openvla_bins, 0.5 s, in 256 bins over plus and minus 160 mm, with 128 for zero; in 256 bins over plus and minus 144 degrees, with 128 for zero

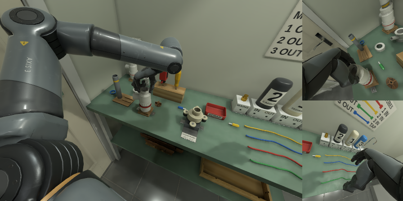R 442 81 287, 0 75 66, 85 -34 39, 74, tips 17 1 123, 28 92 125, 6 92 124, -13 40 67. L -30 -54 562, -1 76 65, 96 18 -20, 36, tips 17 -20 123, 26 -72 125, 6 -73 125, -13 -42 57. Base. Camera 484, 0 -75 -66

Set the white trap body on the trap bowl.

128 128 128 128 128 128 196 128 128 128 128 128 128 128 128 128 128 128 128 128 128 128 128 140 138 57 129 122 126 128 130 127 128 130 127 128 127 128 128 128 128
